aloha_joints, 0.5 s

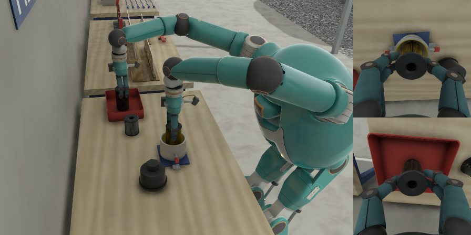R joints 118 72 -91 66 105 -87 -71, 618 -374 87, 0 -1 -100, 0 100 -1, 46, tips 0 -32 145, 12 31 146, -12 31 147. L joints 143 39 -106 85 -58 73 139, 517 -2 109, 0 0 -100, 28 96 0, 45, tips 0 31 145, 12 -32 147, -12 -30 146. Torso joints 380. Base. Camera 840 885 775, -30 -79 -54, -94 34 2
[2.496, 0.685, -1.858, 1.490, -1.010, 1.271, 2.427, 0.36, 0.000, 0.031, 0.145, 0.012, -0.032, 0.147, -0.012, -0.030, 0.146, 2.067, 1.261, -1.588, 1.156, 1.836, -1.520, -1.245, 0.36, 0.000, -0.032, 0.145, 0.012, 0.031, 0.146, -0.012, 0.031, 0.147, 0.380, 0.000, 0.000, 0.000]

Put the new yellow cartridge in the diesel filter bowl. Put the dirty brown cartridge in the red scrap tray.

[2.484, 0.681, -1.864, 1.497, -1.021, 1.253, 2.433, 0.24, 0.000, 0.018, 0.142, 0.012, -0.021, 0.145, -0.012, -0.021, 0.144, 2.067, 1.260, -1.589, 1.156, 1.836, -1.519, -1.245, 0.25, 0.000, -0.018, 0.142, 0.012, 0.021, 0.144, -0.012, 0.021, 0.144, 0.380, 0.000, 0.000, 0.000]
